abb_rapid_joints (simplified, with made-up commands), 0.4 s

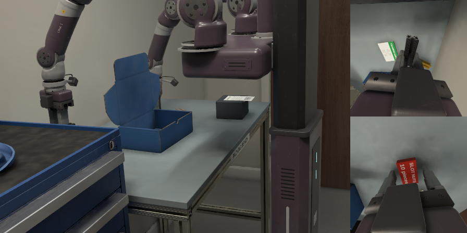R joints 16 75 20 55 0 30 -40, 519 -323 797, 0 0 -100, 40 -92 0, 73. L joints 13 47 34 67 1 31 68, 503 288 905, 1 0 -100, 99 -14 1, 25. Torso joints 821. Base. Camera -408 1245 1266, 46 -85 -26, -89 -46 -6
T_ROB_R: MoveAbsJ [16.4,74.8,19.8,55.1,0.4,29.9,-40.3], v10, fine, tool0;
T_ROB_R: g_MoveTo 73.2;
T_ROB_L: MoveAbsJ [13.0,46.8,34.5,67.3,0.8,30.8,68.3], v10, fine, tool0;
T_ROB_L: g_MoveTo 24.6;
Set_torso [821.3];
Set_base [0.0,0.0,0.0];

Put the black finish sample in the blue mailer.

T_ROB_R: MoveAbsJ [16.4,74.9,19.8,55.0,0.3,29.8,-40.3], v10, fine, tool0;
T_ROB_R: g_MoveTo 43.2;
T_ROB_L: MoveAbsJ [8.4,28.3,48.4,90.3,0.0,13.3,46.0], v400, fine, tool0;
T_ROB_L: g_MoveTo 18.7;
Set_base [-0.2,0.0,0.0];
